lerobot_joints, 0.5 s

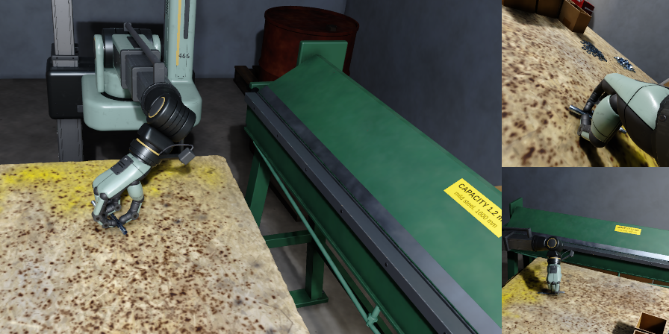R joints -2 97 121 121 -38 -81 75, 754 -84 899, 9 -5 -99, 32 -94 7, 0, tips 17 35 106, 19 55 108, 6 45 62, -10 43 56. Torso joints 503. Camera 1639 -140 1544, -82 29 -49, 27 96 10
{"j1.pos": -2.2, "j2.pos": 97.1, "j3.pos": 120.9, "j4.pos": 120.9, "j5.pos": -38.4, "j6.pos": -81.5, "j7.pos": 75.1, "grip.pos": 0, "thumb_x.pos": 17.4, "thumb_y.pos": 35.3, "thumb_z.pos": 106.0, "index_x.pos": 18.7, "index_y.pos": 54.9, "index_z.pos": 108.4, "middle_x.pos": 6.3, "middle_y.pos": 44.9, "middle_z.pos": 62.5, "ring_x.pos": -10.1, "ring_y.pos": 43.2, "ring_z.pos": 55.7, "t1.pos": 503.1}

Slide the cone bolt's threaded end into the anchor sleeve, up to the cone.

{"j1.pos": -1.9, "j2.pos": 98.6, "j3.pos": 118.9, "j4.pos": 119.0, "j5.pos": -38.2, "j6.pos": -82.4, "j7.pos": 73.9, "grip.pos": 6, "thumb_x.pos": 17.3, "thumb_y.pos": 30.3, "thumb_z.pos": 105.9, "index_x.pos": 17.6, "index_y.pos": 59.9, "index_z.pos": 108.4, "middle_x.pos": 6.3, "middle_y.pos": 44.7, "middle_z.pos": 62.9, "ring_x.pos": -10.1, "ring_y.pos": 42.2, "ring_z.pos": 56.7, "t1.pos": 503.1}
